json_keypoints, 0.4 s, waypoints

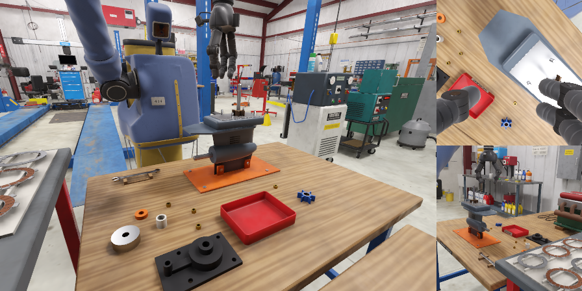R 634 35 392, -1 -1 -100, -62 79 0, 66, tips 0 -45 176, 15 43 178, -15 44 178. Camera 1212 -310 384, -81 48 -33, 50 87 2
{"arm": {"points": [634.4, 35.2, 512.2, 660.3, 0.6, 392.2, 606.9, 68.4, 392.2], "thumb": [0.0, -45.2, 176.4], "index": [15.2, 43.4, 178.0], "middle": [-15.2, 43.9, 178.0]}}

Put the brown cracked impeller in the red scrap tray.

{"arm": {"points": [597.7, 120.2, 523.7, 619.1, 83.3, 403.6, 575.2, 157.1, 403.8], "thumb": [0.0, -45.8, 176.5], "index": [15.2, 43.2, 178.0], "middle": [-15.2, 43.3, 178.0]}}
